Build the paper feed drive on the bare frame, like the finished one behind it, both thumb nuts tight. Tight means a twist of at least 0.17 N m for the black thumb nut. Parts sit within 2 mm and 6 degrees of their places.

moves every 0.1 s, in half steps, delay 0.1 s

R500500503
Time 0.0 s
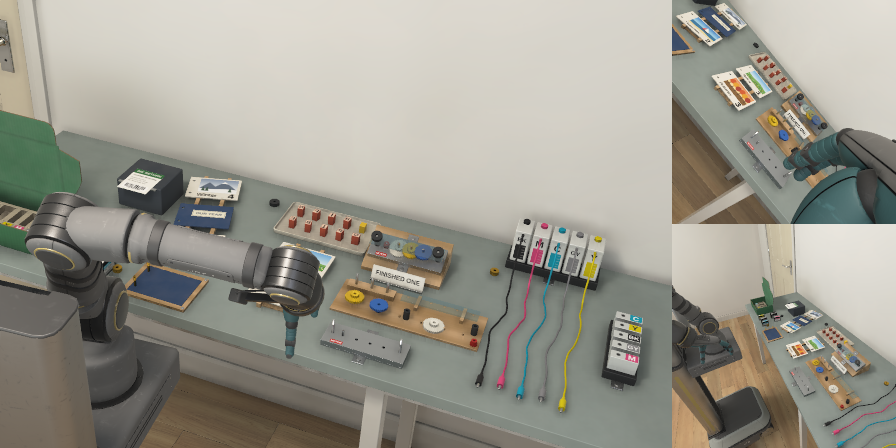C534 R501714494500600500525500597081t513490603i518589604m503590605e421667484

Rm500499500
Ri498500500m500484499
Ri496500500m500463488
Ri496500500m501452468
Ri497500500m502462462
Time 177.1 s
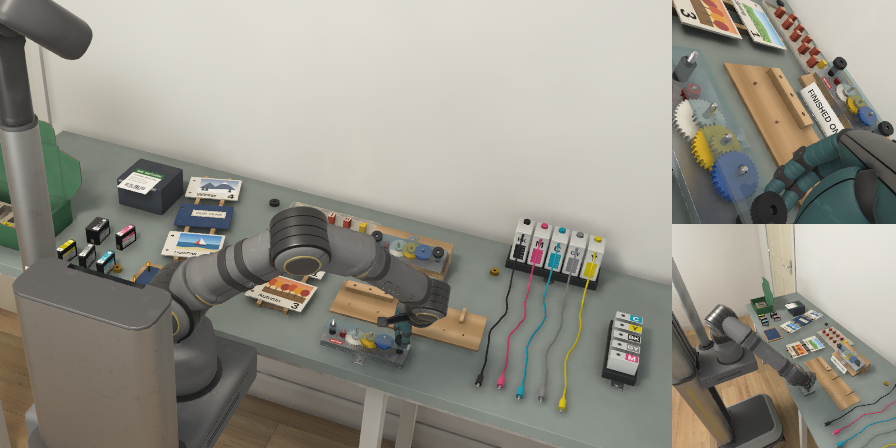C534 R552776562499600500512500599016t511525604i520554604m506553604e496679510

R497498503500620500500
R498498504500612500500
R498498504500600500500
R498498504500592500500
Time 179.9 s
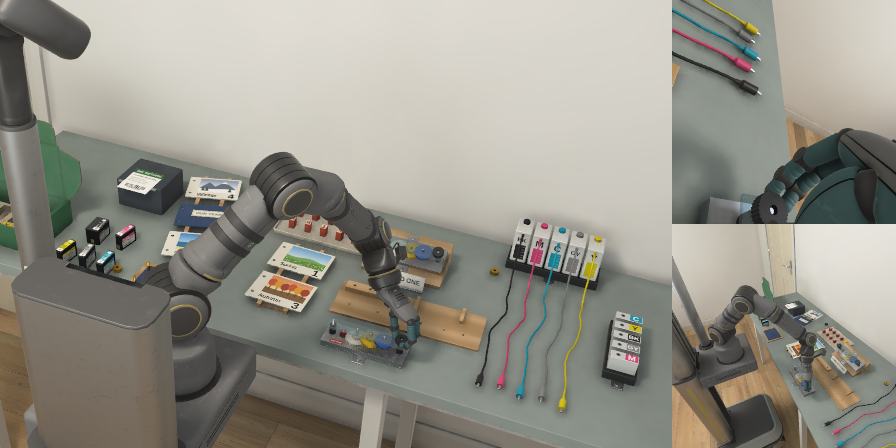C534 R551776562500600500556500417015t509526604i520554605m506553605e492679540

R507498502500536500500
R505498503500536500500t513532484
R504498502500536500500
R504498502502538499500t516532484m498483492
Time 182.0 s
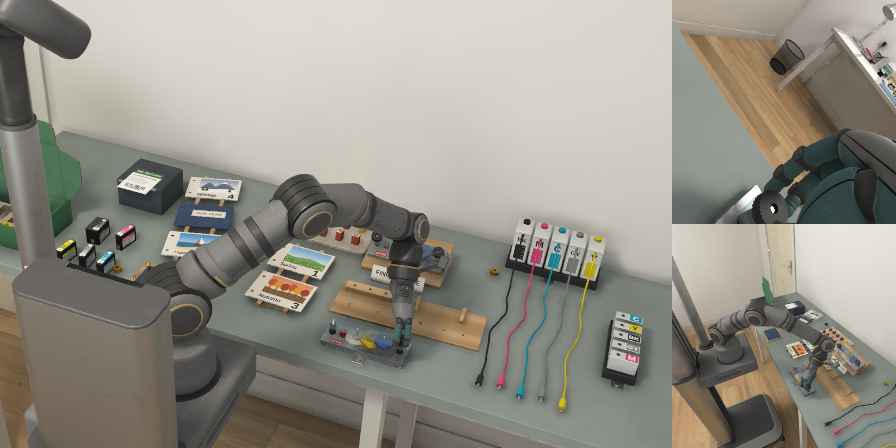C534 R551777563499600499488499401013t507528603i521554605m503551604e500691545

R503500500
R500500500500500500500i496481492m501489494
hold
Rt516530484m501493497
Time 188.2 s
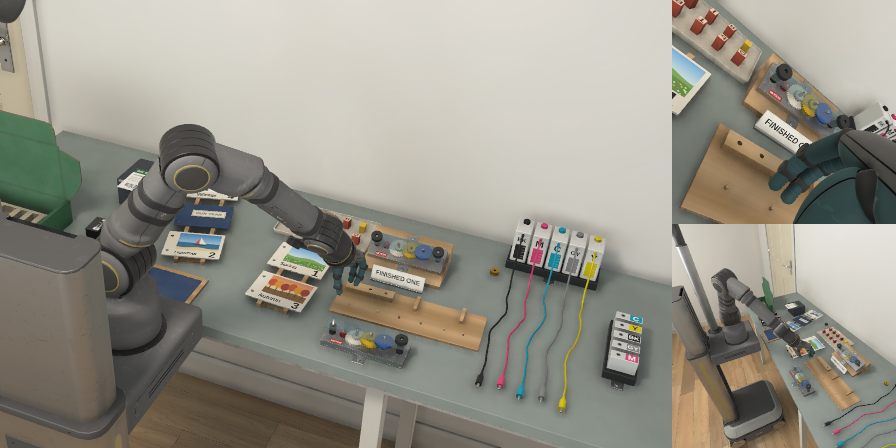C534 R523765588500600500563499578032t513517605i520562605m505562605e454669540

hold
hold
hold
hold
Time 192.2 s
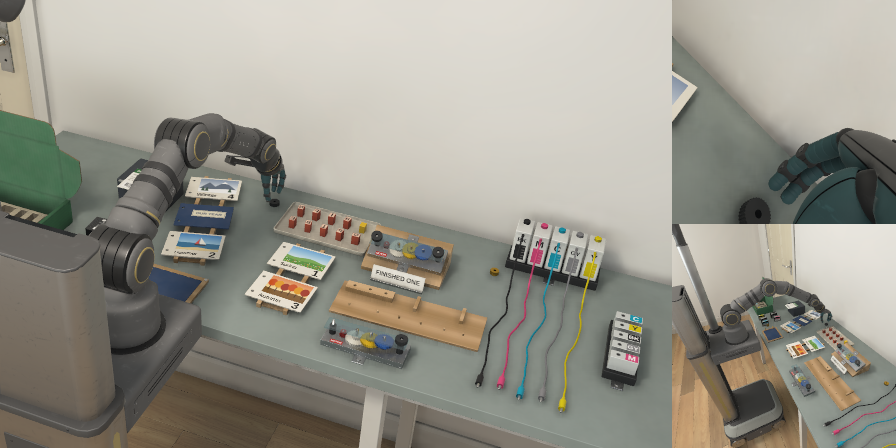C534 R480779691500600500538500593032t513517605i520562605m505562605e441698603

R505516506t500501500i500498500m500498500
R510530512t500505499
R510540512498500501500t500501500
R506534508
R501522502
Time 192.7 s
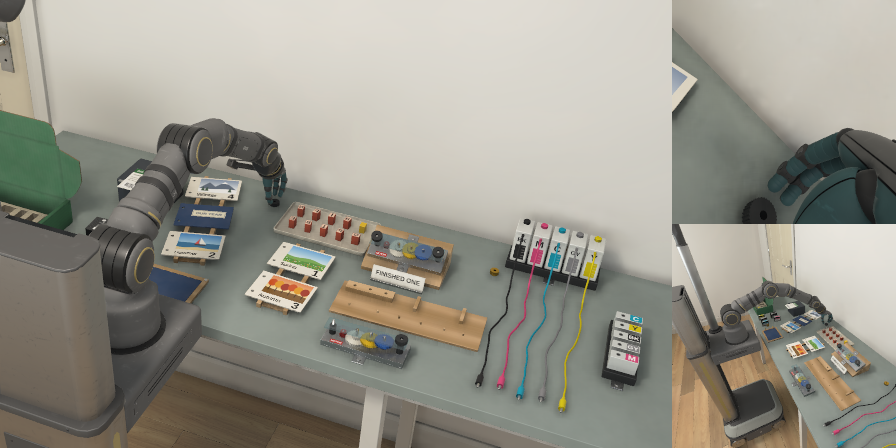C534 R481783693500600500538500593028t513520604i520561605m505560605e442702604

hold
R502502499
hold
hold
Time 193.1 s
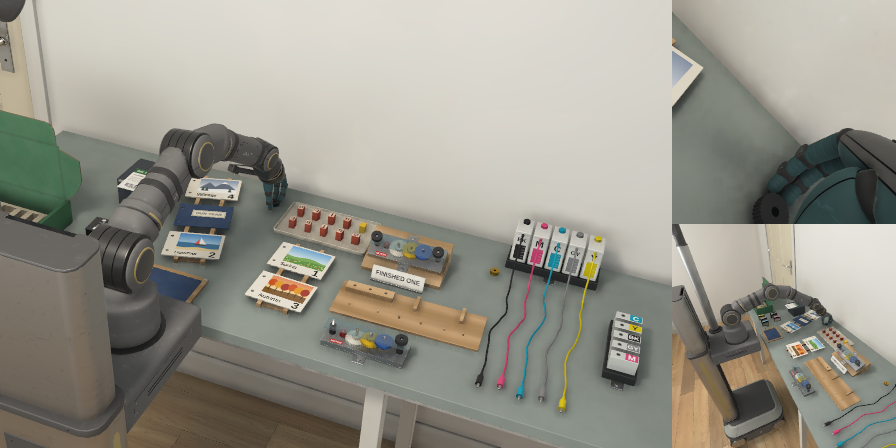C534 R481786693500600499538501593029t513519605i520560605m505560605e443704605

Rt500503500i500497500m500498500
Rt500505500i500495500m500495500
Rt500505500i500495500
Rt500505500i500495500m500495500
Rt500505500i500495500m500495500
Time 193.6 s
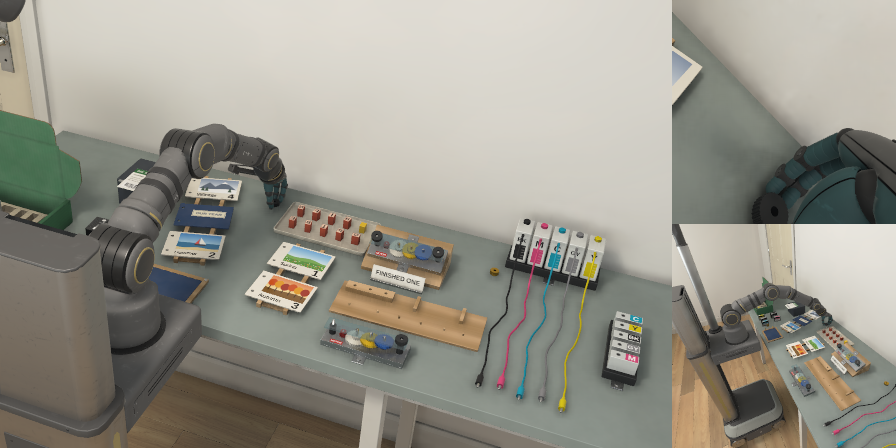C534 R481786693500600499538501593021t513523605i520556605m505556605e443704605

Rt500500499i500499500m500495500
Rt500504499i500498500m500499500
Rt501510497i499496498m500498498
Rt501515496i499494498m500497498
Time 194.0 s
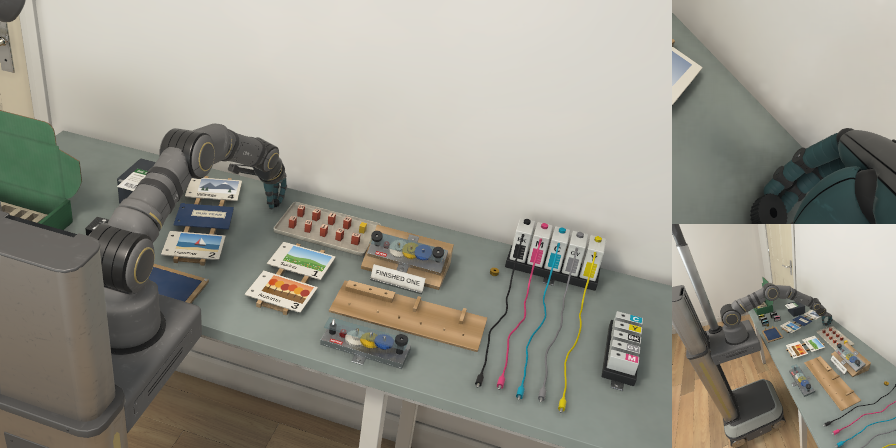C534 R481786693500600499538501593020t513522605i520555606m505553606e443704605

Rt501511497i499495498
Ri499494499
hold
Rt501510497m500496498
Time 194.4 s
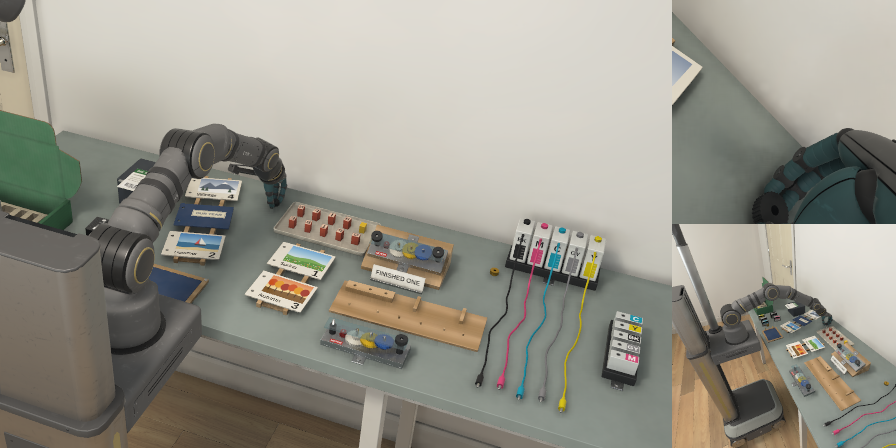C534 R481786693500600499538501593018t513525604i520555606m505554605e443704605

Ri499493498m500495498
Rt501511497
hold
R500496500
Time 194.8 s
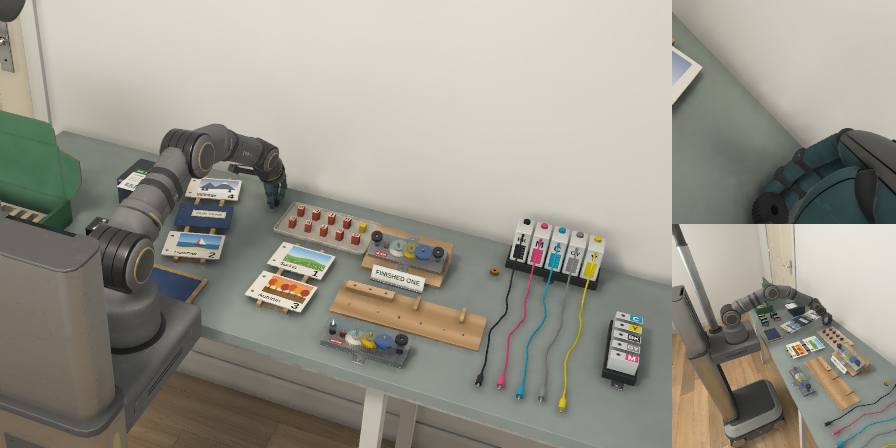C534 R481786693500600499538501593017t512524604i520554606m506554605e443704605

R502478499t502512497
R501454494500498500500i499493498
R506428479500496500500
R513414459500492500500
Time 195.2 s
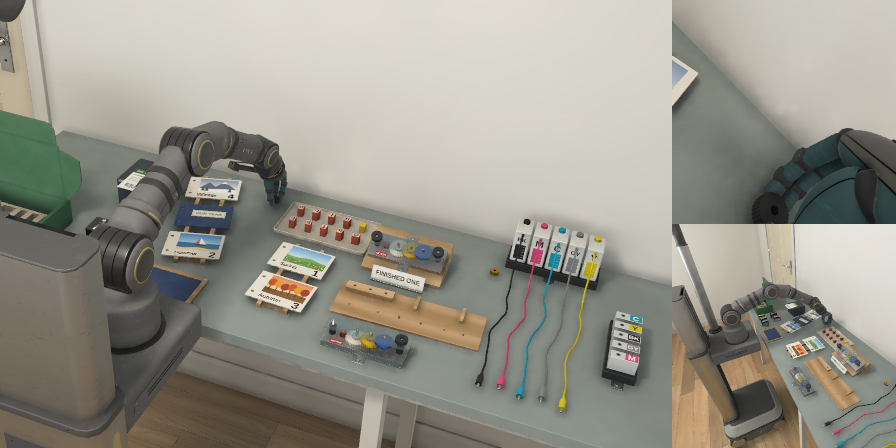C534 R481783693500600499538501593017t513524604i520554606m506554605e443702604

R525416429500486500500t502513496m499495498
R530430404500480500500t502514496i499492497m499494498
R535452384500474500500
R537470375498472501500
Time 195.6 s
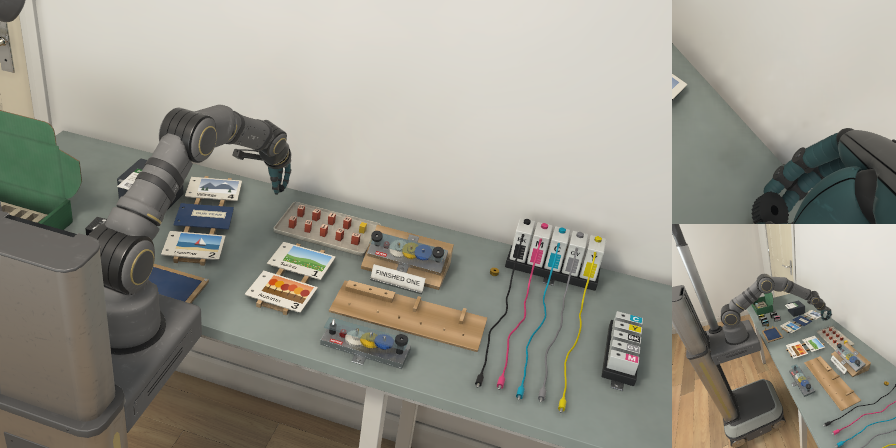C534 R485767680500600500529500596017t513525604i521554605m505554605e448684590

R539486370498472501500
R541494369498472501500
R541500369500472500500
R541502369501470502500e534482411
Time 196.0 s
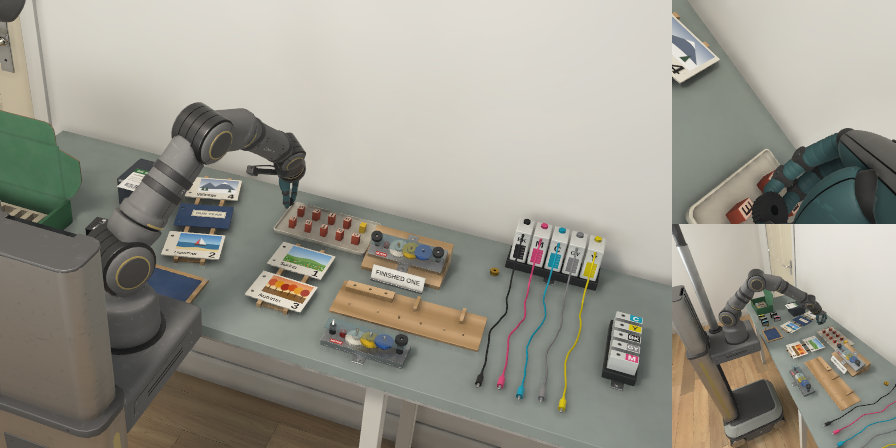C534 R491765660501600499514501599017t513525604i521554605m505553605e455678576

R541504369500470503500e526486417
R541504369500472503500
R541504369498472501500
R541504369498472501500
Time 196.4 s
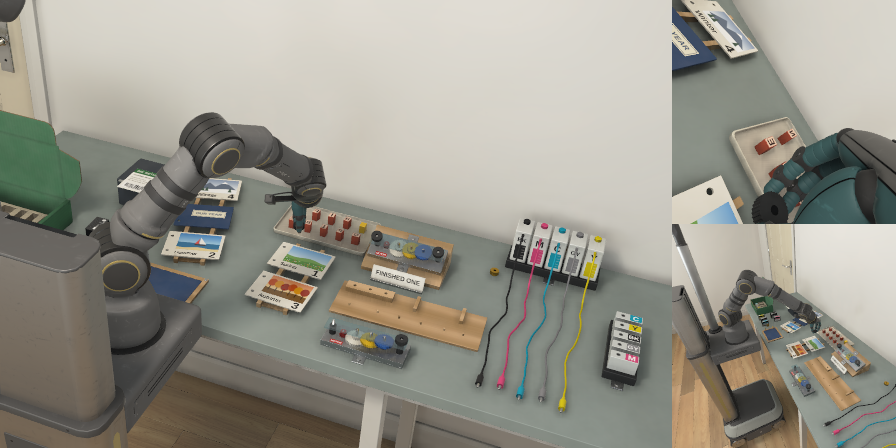C534 R500765633500600500494500600017t513525604i521554605m505553605e461674558

R539504370498472501500
R539504370500472500500
R539504370500472500500
R541504369498472501500
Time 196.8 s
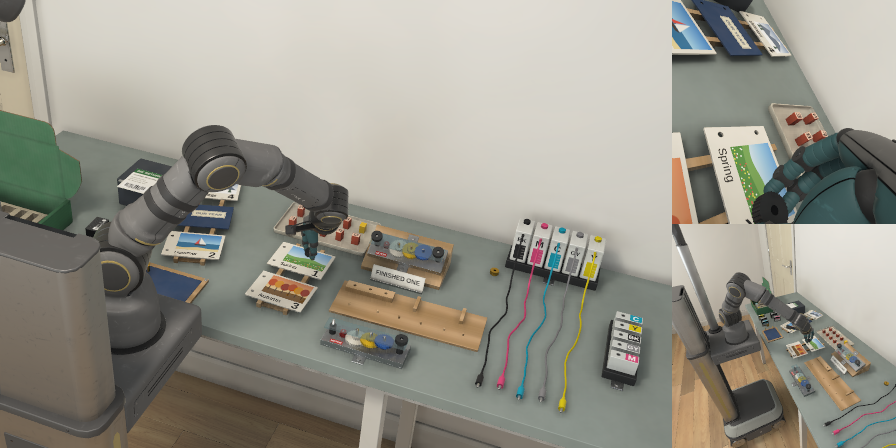C534 R506766613501600500479500598017t513525604i521554605m505553605e463675550

R541506372498472501500
R539506376498474501500
R535510387498476501500
R529512402498480501500
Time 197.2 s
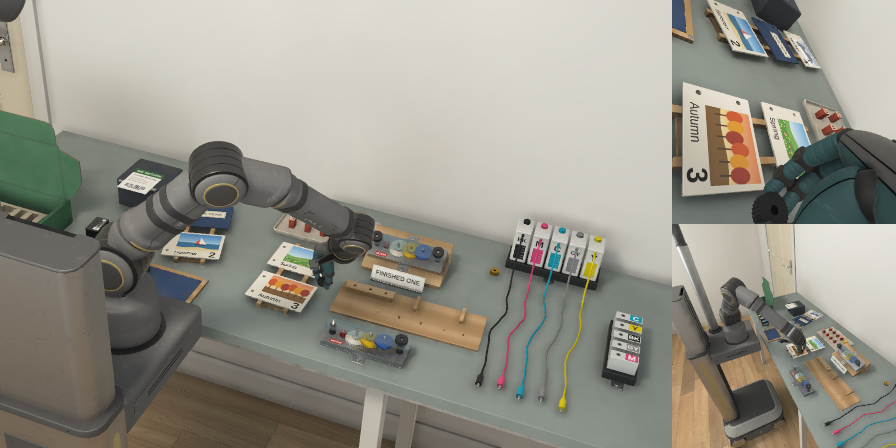C534 R514767587500600500460500592017t513525604i521554605m505553605e466678540

R522520428500484500500
R515526455500490500500
R508520478
R504510492
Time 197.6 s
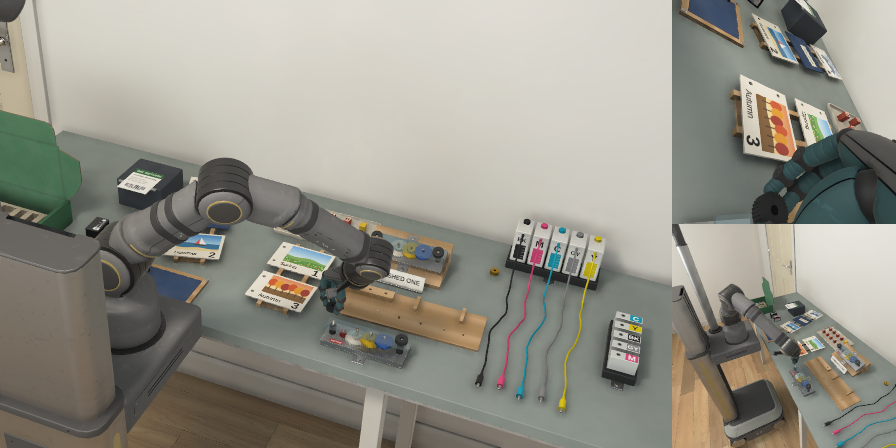C534 R518771575500600500452500588017t513525604i521554605m505553605e470682536

hold
hold
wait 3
R498500504
hold
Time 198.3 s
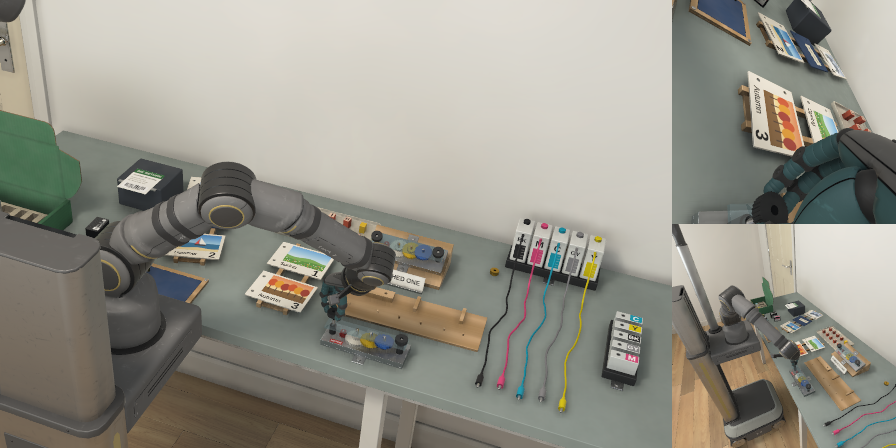C534 R518772574500600500452500588017t513525604i521554605m505553605e470682536

hold
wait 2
R501504502
R504508502
R504510502
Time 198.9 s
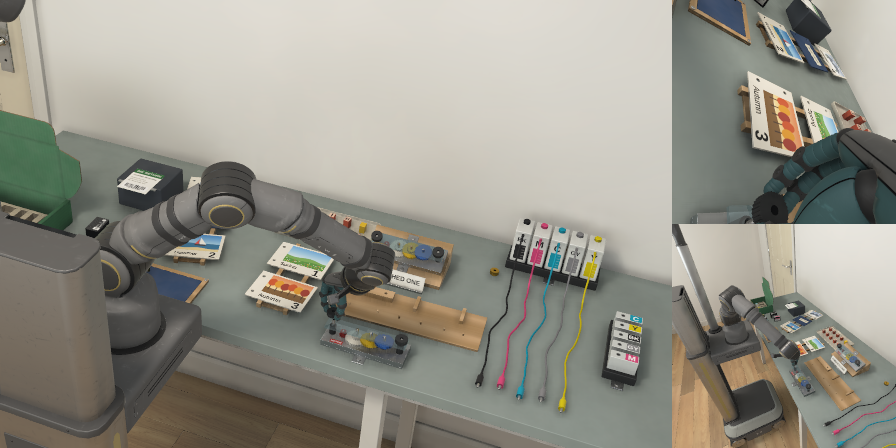C534 R518772574500600500452500588017t513525604i521554605m505553605e470682536

R504510502
R501508502
R500506500
R500504500t503514496i498491497m501496498
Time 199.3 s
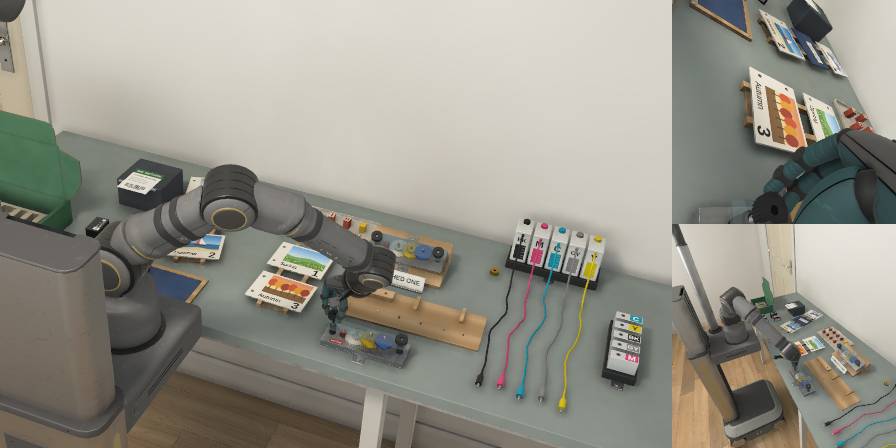C534 R519774574500600500452500588017t513525604i521554605m505553605e471684536

hold
R500504503
hold
R498504501
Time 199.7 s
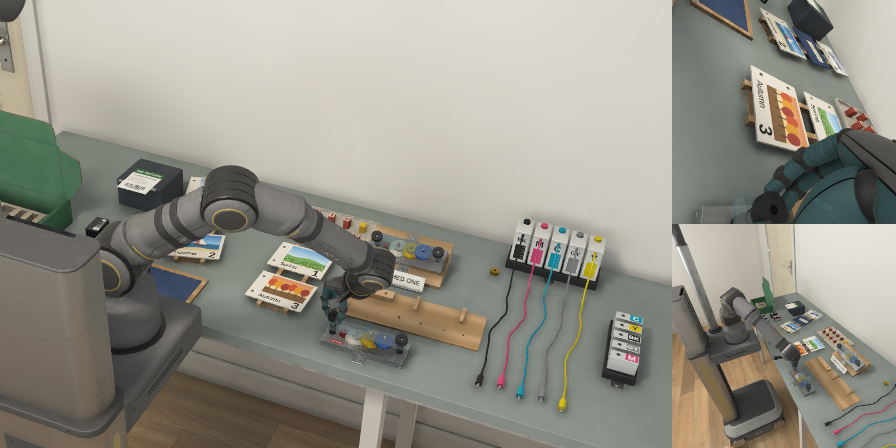C534 R519774574500600500452500588017t514524604i520554605m506553604e471684536

R500502500
R500502500
R500502500
hold
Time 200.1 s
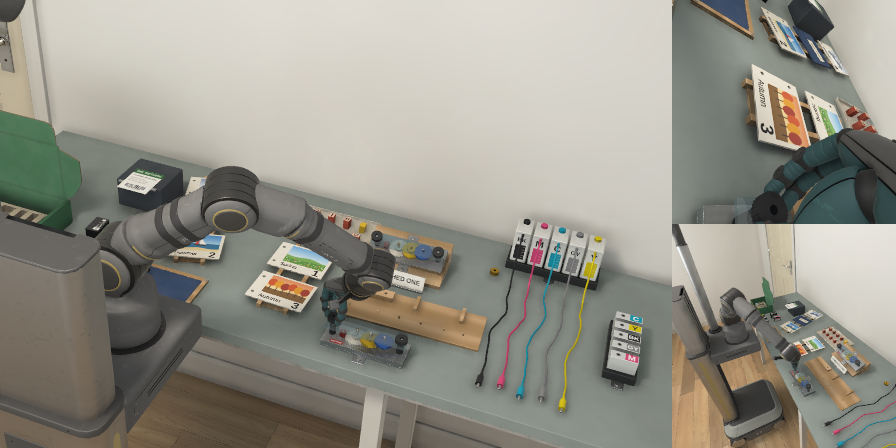C534 R518775574500600500452500588017t514524604i520554605m506553604e471684536

R498502501
hold
hold
hold
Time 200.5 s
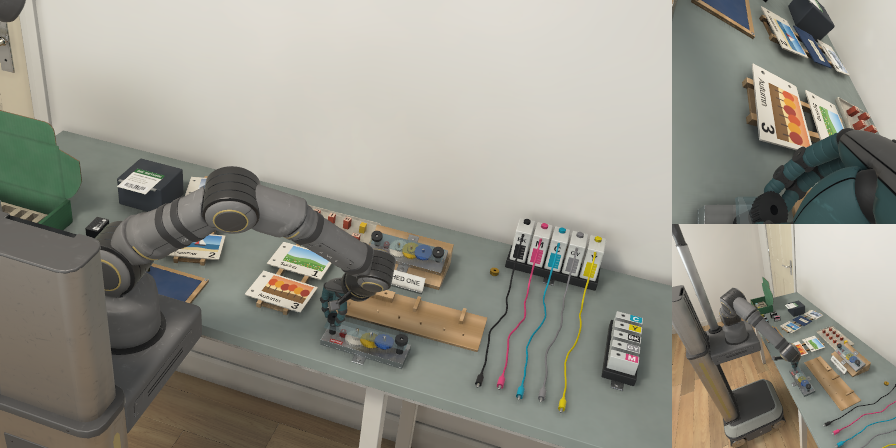C534 R518775574500600500452500588017t513524604i520554605m506553604e471684536

R500498500
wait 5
R500498500499508498500t502518494i498489497m499494498
R500498503499546498500t502519494m499493498
R500498503500588500500
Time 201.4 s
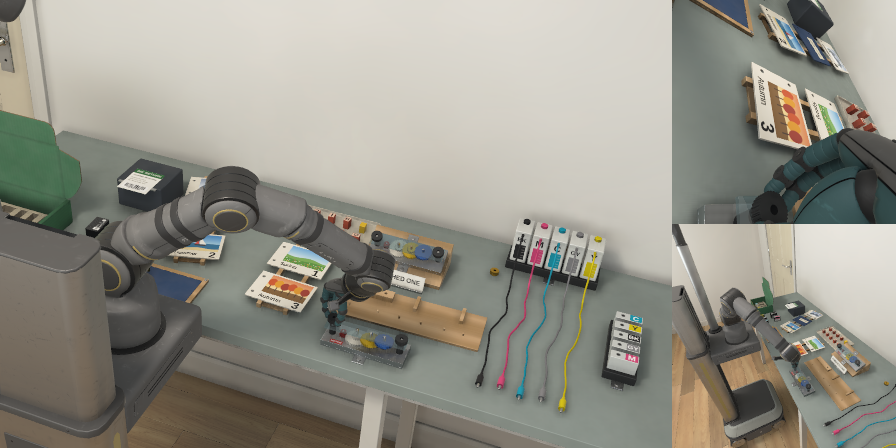C534 R519775574500600499460501591017t513525604i520554605m505553604e470683536

R500498503500616500500
R501498502500626500500
R501498502500628500500
R501500502500626500500
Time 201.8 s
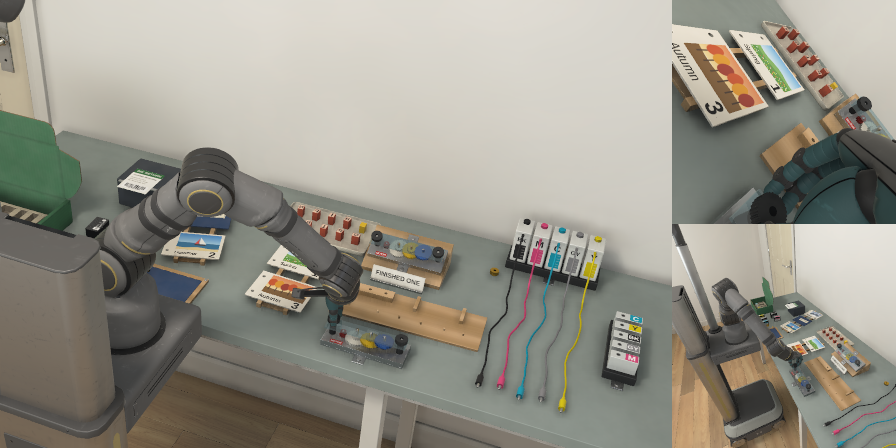C534 R519775574500600500533500595016t513524605i520553605m505552604e459673535

R501500502500616500500
R500502503498602501500
R498502501498596501500e493516434
R501500502500604500500
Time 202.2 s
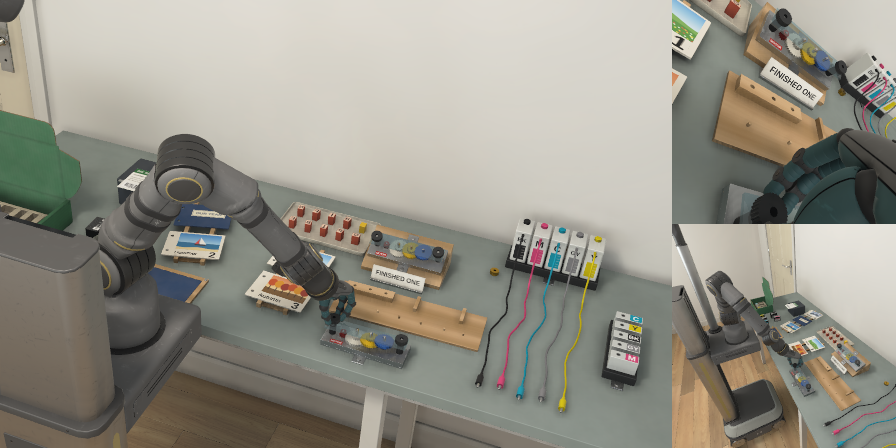C534 R518776574499600499585502553016t512524604i520553605m505553605e454670531

R503498503502616499500
R503498503500624497500e540524511
R504498505500628497500
R505500503499628498500
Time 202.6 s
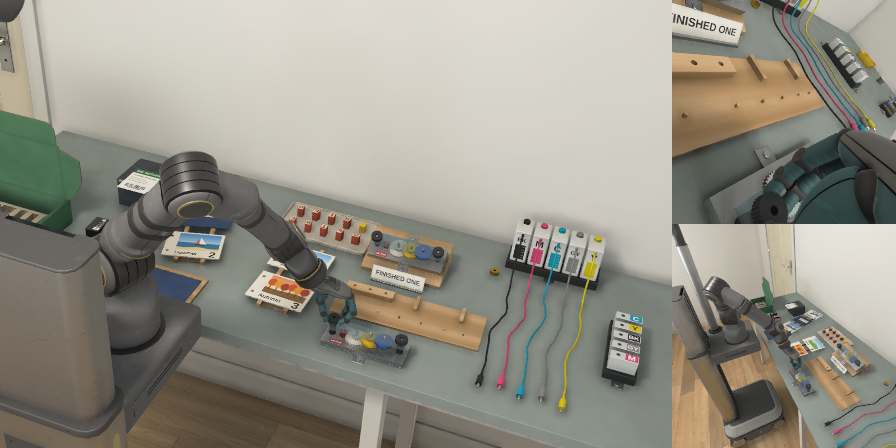C534 R518776574499600500600501492016t512525604i520554605m505553605e457673528

R505500503500628500500e564542554
R504500502500628500500
R503500503500630500500
R503500503499630498500e557560549
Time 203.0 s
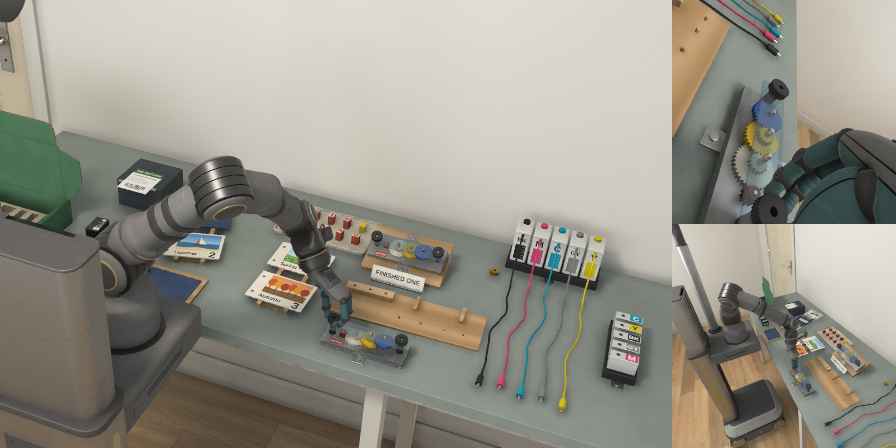C534 R518775574500600501556501417016t512524605i520553605m505552605e470682539

R504500502498628501500
R504500502498628501500
R504500502500628500500
R504500502499630498500
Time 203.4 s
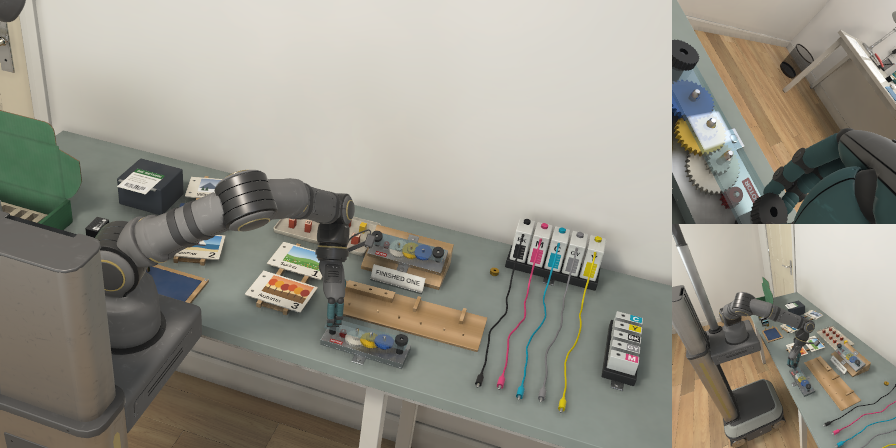C534 R518775574500600501489501401016t512524605i520553605m505552605e476690545

R504500502499620498500t505520493
R504500502500580500500
R503500500500538500500
hold
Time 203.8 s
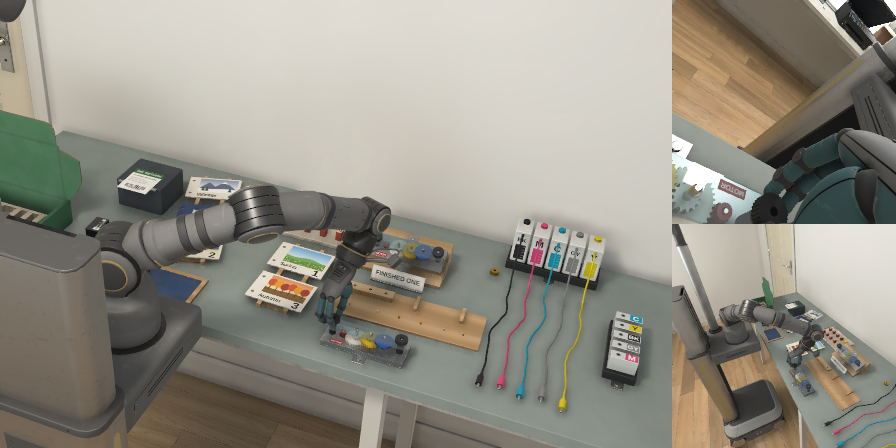C534 R518776574500600500431500427016t512525605i520554605m505553605e481698547

hold
Rt504519494
Rt502509498i499495499m500497499
R504500499502498499500t500499500i500501500m500501500
R504500499502496499500
R503500500500488500500t500498500i500502500m500502500
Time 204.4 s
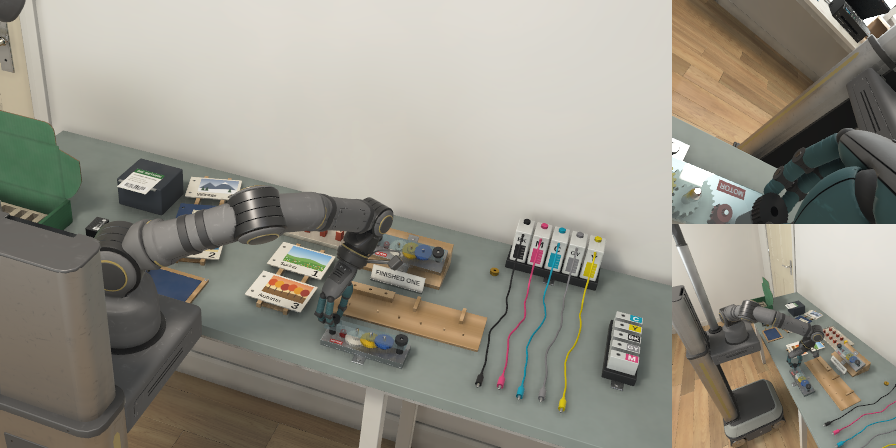C534 R518775574500600501431501427019t512523605i520555606m505554605e481698547

R503500500500452500500t501498500i500502500m500502500e495488497
R503500500499412498500t501497500i500503500m500503500
R501500502502384499500t501496500i500504500m500505500
R501500502500374500500m500505500
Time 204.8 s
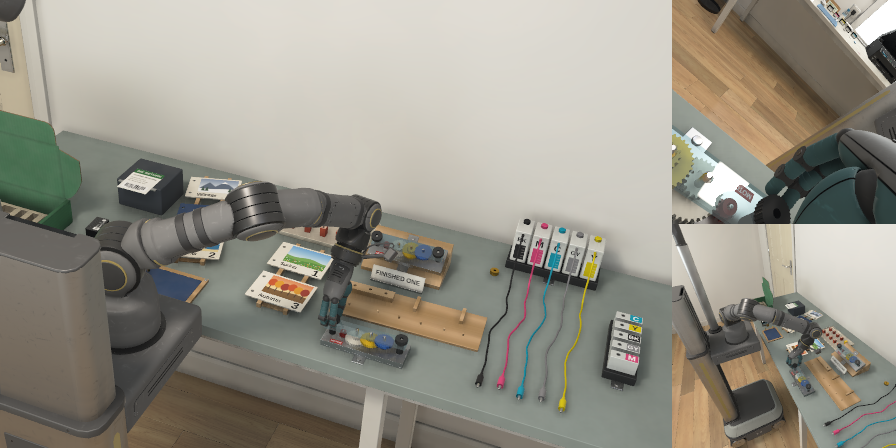C534 R519776574500600501469501405025t512520605i520558606m505558605e479694546

R501500502500372500500t500498500m500503500e463444471
R500498500500372500500
R498498501500372500500
R498498501500372500500e447444450
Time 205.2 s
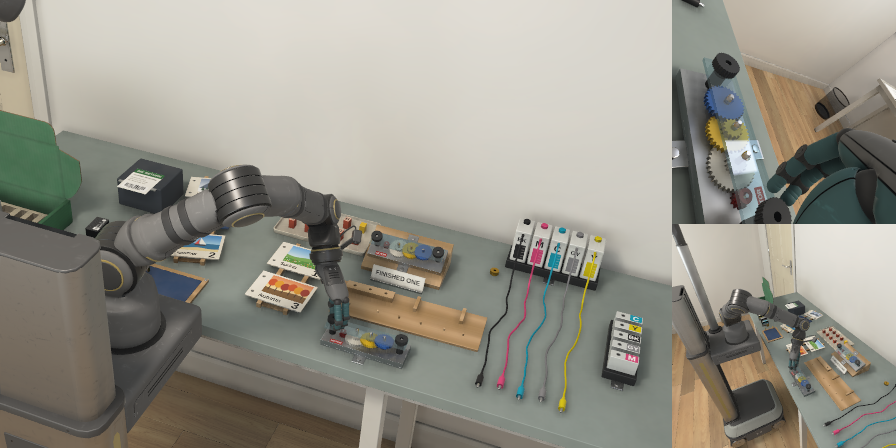C534 R519776574500600501546501411030t513518605i520560606m505561605e471684541

R498500501500372500500
R498500501500372500500
R498500501500372500500e439464444
R498500501500372500500
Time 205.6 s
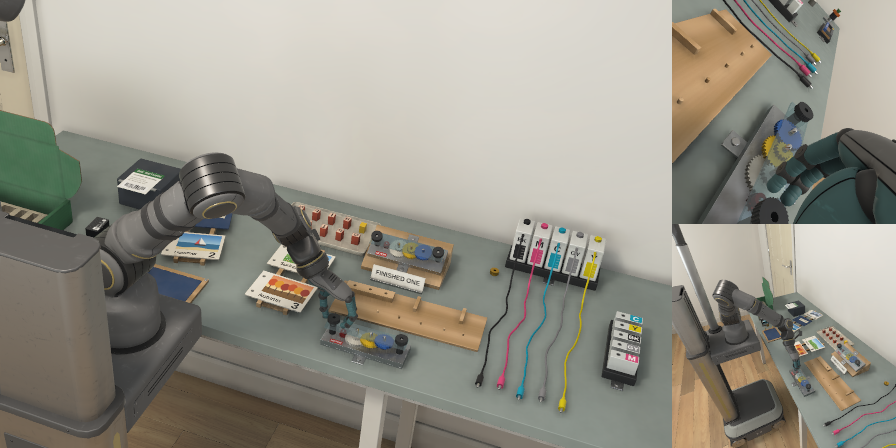C534 R519776574499600500596501472030t513518605i520560606m505561605e461675531

R498500501500372500500e454486450
R498500501501374502500
R500502500503388500500
R506496501503404497500e493476565
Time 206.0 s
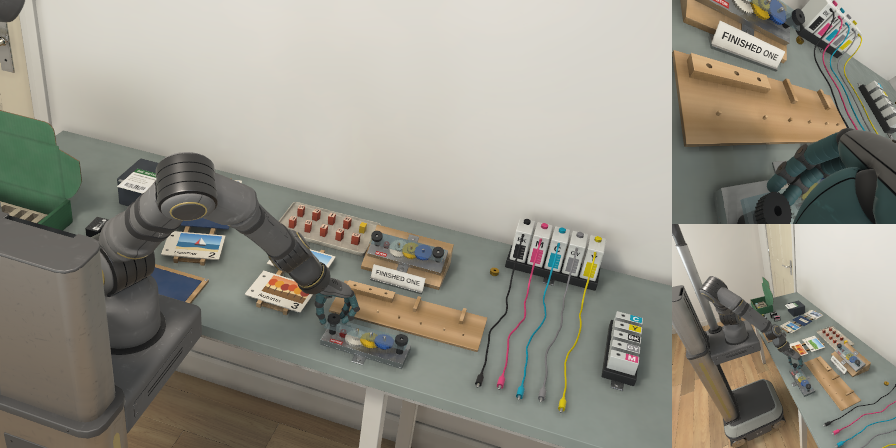C534 R518776574498600499592502539030t513518605i520560606m505561605e455673526

R507494502503412497500
R505492503502402499500
R501498502501388502500
R499500498500378503500
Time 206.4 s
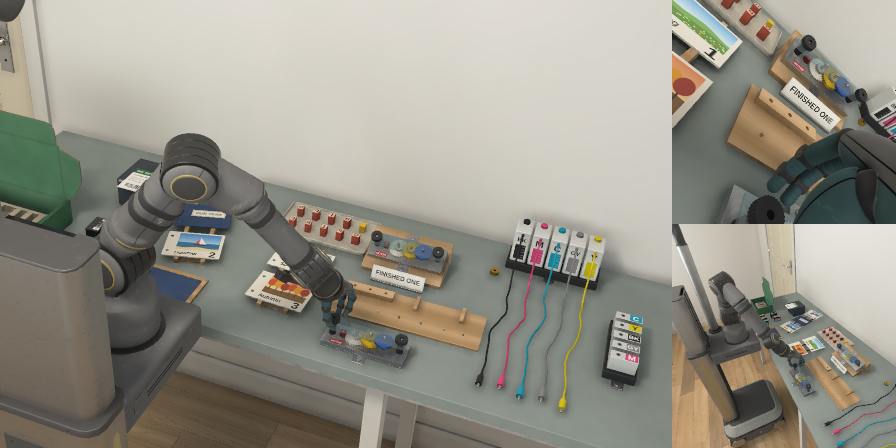C534 R519775575501600500545500589030t513518605i520560606m505561605e458672536

R497502500498374501500
R497502500498372501500
R497502500498372501500
R499500498498372501500
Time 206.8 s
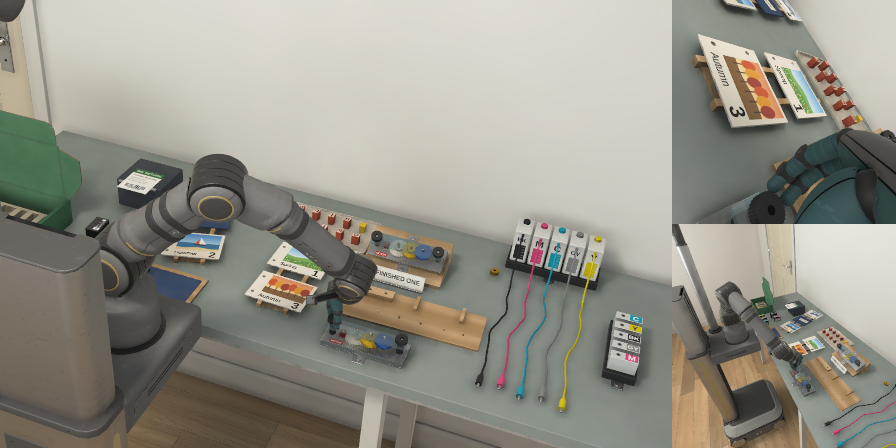C534 R519776575501600500478500598030t513518605i520560606m505561605e466679535

R500500500498378501500
R498498501498414501500
R498500501498456501500
R498498501
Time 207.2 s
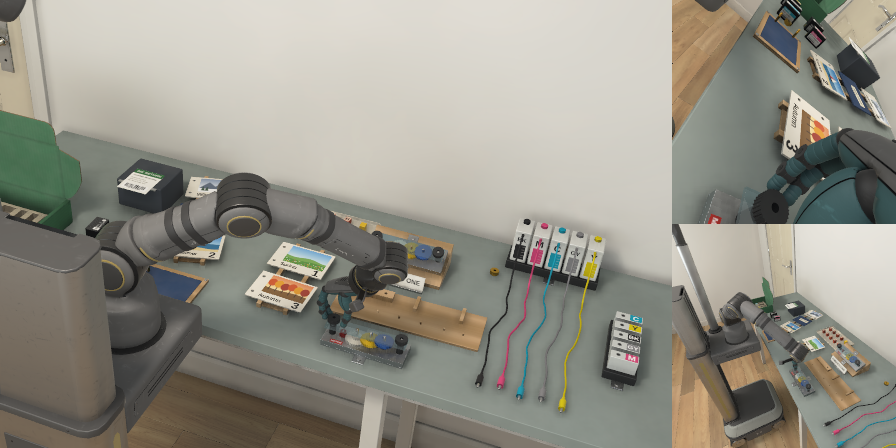C534 R519776574500600499422501562030t513518605i520560606m505561605e476690541

R498500501500498500500
hold
Rt500504500i500496500m500498500
R501498502500502500500t500507500i500494500m500495500
Ri500494500
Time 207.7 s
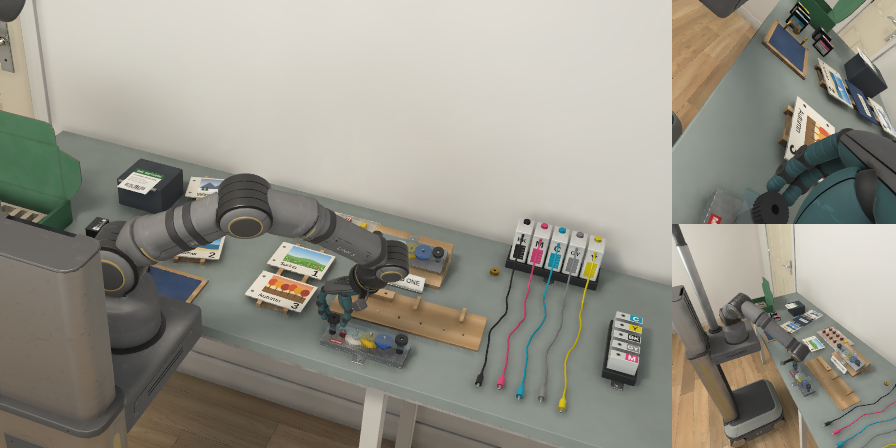C534 R519776574500600499421501561027t513520605i520559606m505560605e476690541

R498498501500504500500t500506500i500493500m500495500
R498500501500504500500t500505500i499499499m501495500
R498500501500504500500t500500499m501495500
R498500501500508500500t500503499i499495499m501500500
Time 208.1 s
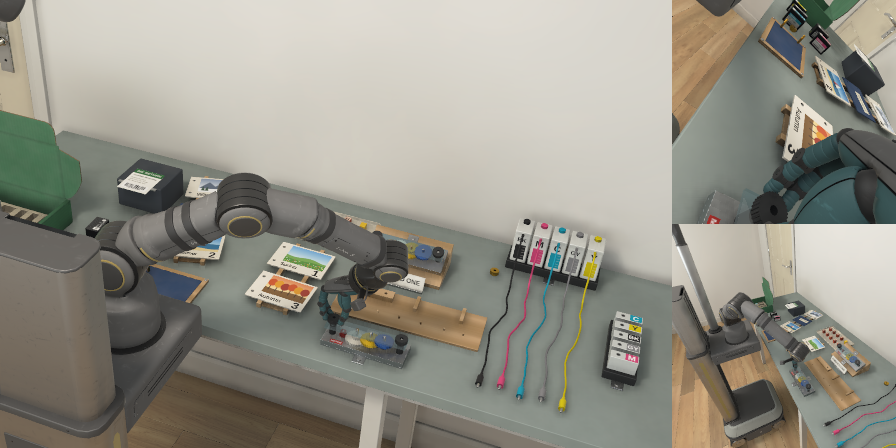C534 R518776574500600500422501563019t512524605i520556606m506554606e476690541

R498500501500542500500t501510497i499491498m500497498
R498500501500584500500t502516495i499489498m499495497
R500500500500614500500t502517495
R500498500500626500500t503517495m499495498
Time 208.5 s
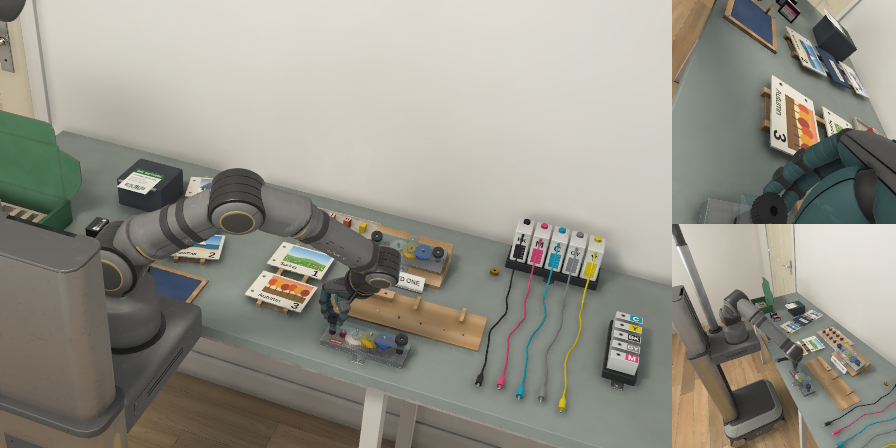C534 R518776574500600499454501589016t511524604i520553606m505553604e471684537

R498498501500628500500t504518495i498491497m500494498
R500498503500628500500t505520494i498490497
R500498503500628500500t505522493i498489497m500493498
R500498503500626500500
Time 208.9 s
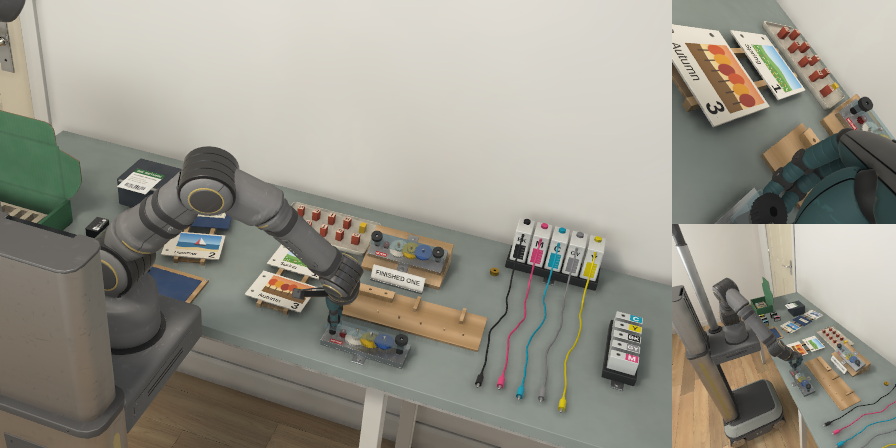C534 R518776574500600500532501595016t510524605i520553606m505552605e460673535

R500500503500612500500t506522493
R500502503500594500500
R498502501498582501500e492518427
R498500501498588501500e507530423
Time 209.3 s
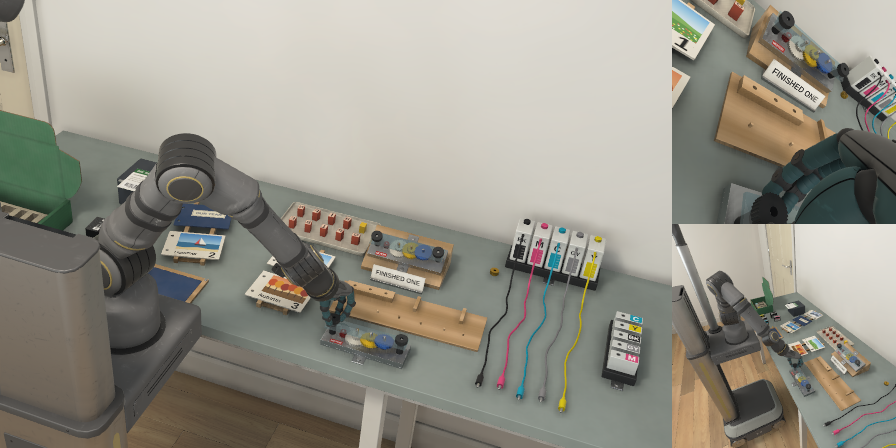C534 R518776574499600500582501557016t511525605i521553606m505553605e454670531

R501498504500604500500
R502498506500618497500t506519493i498487495m499492496e534526498
R502500506500626497500
R504500505500628497500e559530548
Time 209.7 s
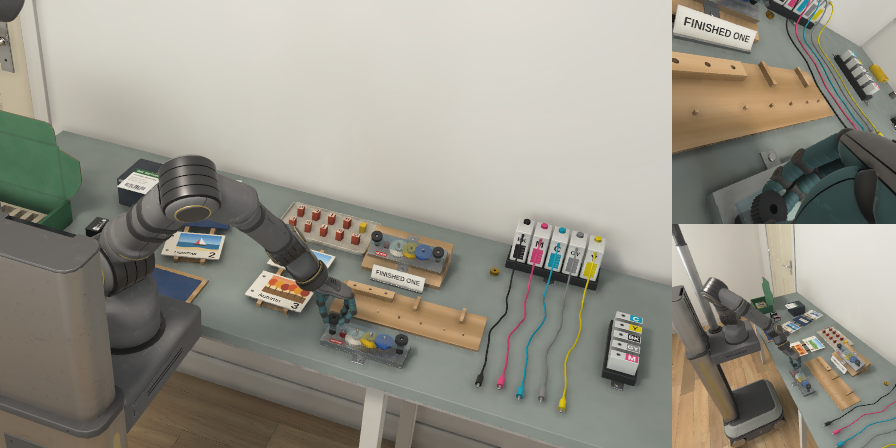C534 R518776574499600501600501491015t512525605i521554606m505553604e458675528

R504500505499628498500
R504500505499628498500
R504500505500628500500m500495498e562552558
R504500505500628500500
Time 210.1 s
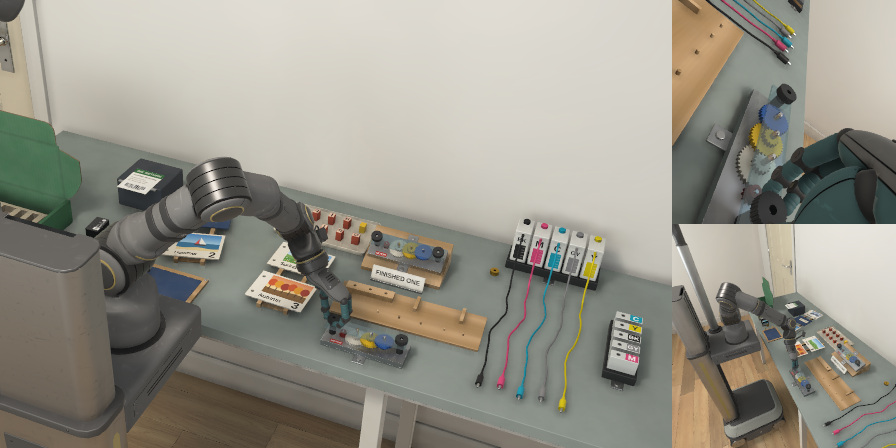C534 R518776574500600501563501422015t512525605i521553605m504552604e469681537

R504500505500628500500
R505500503498628501500e547564539
R505500503498628501500
R504500502500628500500
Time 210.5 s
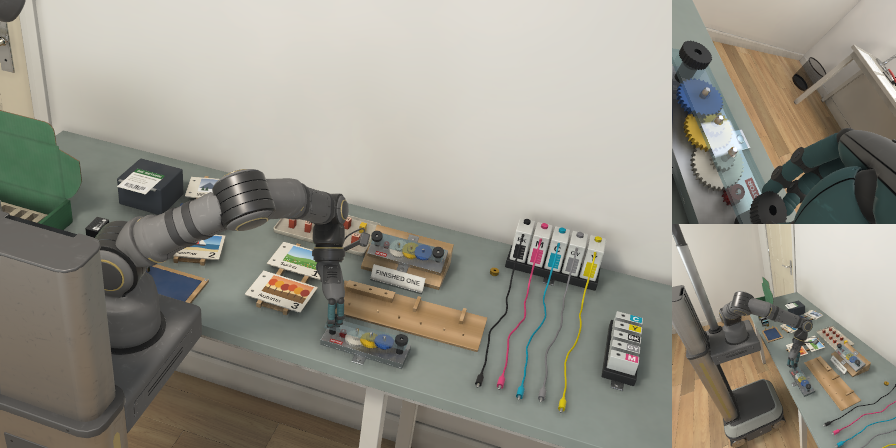C534 R518776574500600501499501400015t512525605i521553605m504552604e476689543

R504500502499628498500t506521492
R504500502499600498500
R504500499500558500500
R504500499
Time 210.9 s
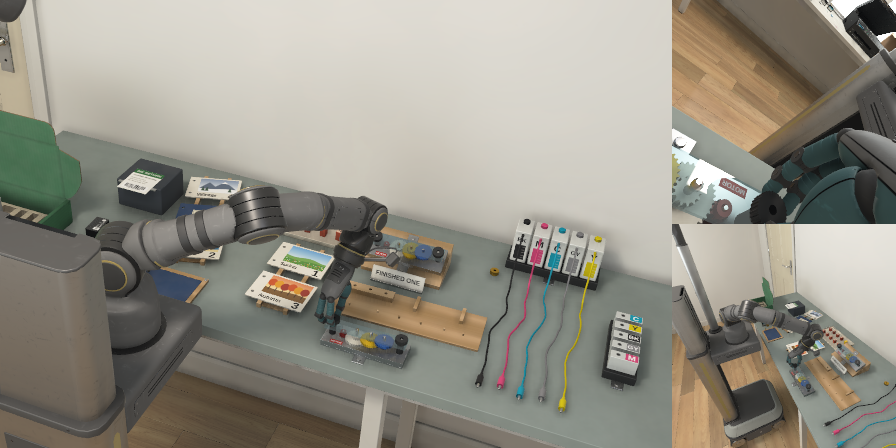C534 R518776575500600500433500426015t512525605i521553605m504552604e481699546

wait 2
Rt504515496i498492498m500497499
R504500499499498498500t501504499i499498500m500499500
R506500498499496498500t500499500i500501500m500501500
R506500498502488499500t500499500i500501500m500501500
